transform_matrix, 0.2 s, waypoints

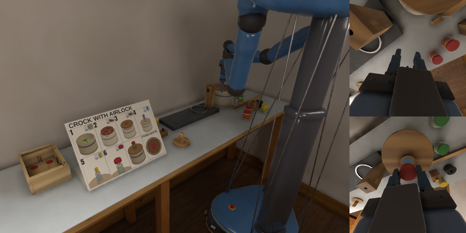R 650 -3 1012, 0 0 -100, 17 -99 0, 43. L 488 73 956, 5 -2 -100, -37 -93 0, 34. Base. Camera -832 822 1487, 86 -25 -45, -27 -96 1
right matrix: 0.985 0.170 0.002 0.650 0.170 -0.985 -0.004 -0.003 0.002 0.004 -1.000 1.012; gripper: 0.043
left matrix: 0.929 -0.366 0.051 0.488 -0.365 -0.931 -0.021 0.073 0.055 0.001 -0.999 0.956; gripper: 0.034
base: 0.000 0.000 0.000

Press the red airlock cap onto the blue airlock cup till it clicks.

right matrix: 0.986 0.169 0.011 0.650 0.169 -0.986 0.008 -0.003 0.013 -0.006 -1.000 1.008; gripper: 0.062
left matrix: 0.929 -0.366 0.050 0.487 -0.366 -0.931 -0.017 0.073 0.052 -0.003 -0.999 0.956
